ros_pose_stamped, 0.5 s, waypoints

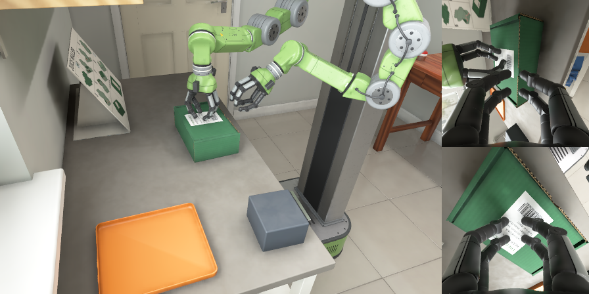R 549 49 955, 0 0 -100, -74 67 0, 20, tips 18 -18 147, 18 18 147, -18 18 147, -18 -18 147. L 425 58 982, 79 4 -62, -61 -2 -79, 13, tips 18 15 146, 18 -15 146, -18 -15 147, -18 14 146. Base. Camera 814 953 1506, -28 -75 -59, -94 33 3
right_pose: {position: {x: 0.5491, y: 0.0486, z: 0.9549}, orientation: {x: 0.404, y: -0.915, z: -0.003, w: 0.000}}
right_gripper: {position: 0.0200}
right_thumb: {thumb_x: 0.0183, thumb_y: -0.0179, thumb_z: 0.1468}
right_index: {index_x: 0.0184, index_y: 0.0181, index_z: 0.1467}
right_middle: {middle_x: -0.0184, middle_y: 0.0181, middle_z: 0.1466}
right_ring: {ring_x: -0.0184, ring_y: -0.0180, ring_z: 0.1467}
left_pose: {position: {x: 0.4246, y: 0.0584, z: 0.9819}, orientation: {x: -0.648, y: 0.622, z: -0.301, w: 0.319}}
left_gripper: {position: 0.0132}
left_thumb: {thumb_x: 0.0181, thumb_y: 0.0146, thumb_z: 0.1462}
left_index: {index_x: 0.0184, index_y: -0.0147, index_z: 0.1465}
left_middle: {middle_x: -0.0184, middle_y: -0.0147, middle_z: 0.1469}
left_ring: {ring_x: -0.0184, ring_y: 0.0142, ring_z: 0.1463}
base: {forward: 0.0000, left: 0.0000, turn_left: 0.000}

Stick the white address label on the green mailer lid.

right_pose: {position: {x: 0.5468, y: 0.0479, z: 0.9406}, orientation: {x: 0.408, y: -0.913, z: 0.012, w: 0.003}}
right_gripper: {position: 0.0197}
right_index: {index_x: 0.0184, index_y: 0.0179, index_z: 0.1469}
right_middle: {middle_x: -0.0184, middle_y: 0.0184, middle_z: 0.1473}
right_ring: {ring_x: -0.0184, ring_y: -0.0184, ring_z: 0.1470}
left_pose: {position: {x: 0.4089, y: 0.0708, z: 0.9845}, orientation: {x: -0.649, y: 0.621, z: -0.303, w: 0.319}}
left_gripper: {position: 0.0131}
left_thumb: {thumb_x: 0.0182, thumb_y: 0.0146, thumb_z: 0.1471}
left_index: {index_x: 0.0184, index_y: -0.0144, index_z: 0.1464}
left_middle: {middle_x: -0.0184, middle_y: -0.0148, middle_z: 0.1468}
left_ring: {ring_x: -0.0184, ring_y: 0.0132, ring_z: 0.1455}
base: {forward: 0.0000, left: -0.0002, turn_left: 0.000}
